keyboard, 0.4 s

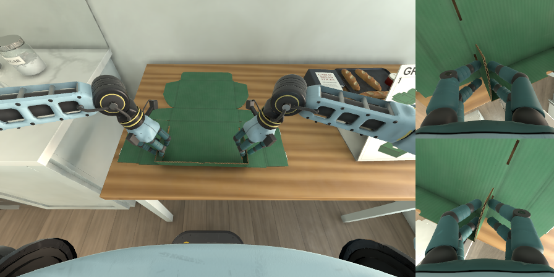R 120 456 273, -24 97 0, 92 22 33, 10, tips 19 -13 131, 19 13 131, -19 12 131, -19 -15 132. L -153 455 272, 25 97 0, 91 -23 -33, 9, tips 18 12 131, 19 -13 132, -19 -13 131, -19 13 131. Base. Head 0 56. Camera 515, 0 83 56, 100 0 0

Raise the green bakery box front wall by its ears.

R> a6 r2 s1 l1 z7 thumb 0 -5 0 index 0 6 0 middle 0 5 0 ring 0 -4 -1 L> d6 r2 s1 j1 z9 thumb 0 6 0 index 0 -5 0 middle 0 -5 0 ring 0 7 0
